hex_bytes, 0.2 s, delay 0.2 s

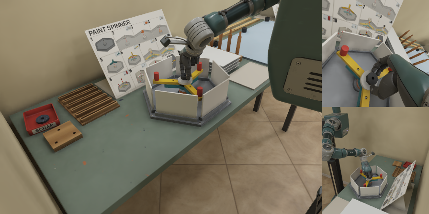R 78 427 776, -2 100 0, -8 0 100, 31, tips 9 23 123, 24 70 125, 6 68 124, -10 43 56, -22 42 51. Base. Camera 529, -3 60 80, 100 5 0

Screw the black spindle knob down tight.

80080080080080080075680280F8048007F47FC80080080080180582B805805820800800800
